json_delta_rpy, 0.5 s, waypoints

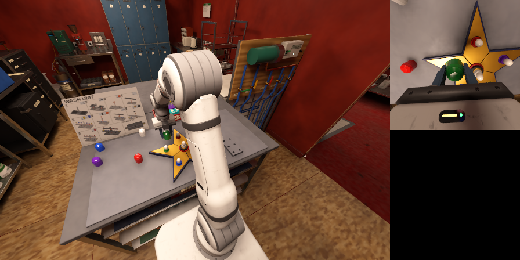R 543 26 1007, 1 0 -100, -5 -100 0, 40. Base. Camera -2 114 1529, 66 -32 -68, -44 -90 0

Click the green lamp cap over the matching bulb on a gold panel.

{"arm": {"position": {"x": -20.1, "y": 23.6, "z": -7.2}, "rotation": {"roll": 0.3, "pitch": 0.2, "yaw": 0.0}, "grip": 0.27}, "base": {"forward": 0.2, "left": 0.0, "turn_left": 0.0}}
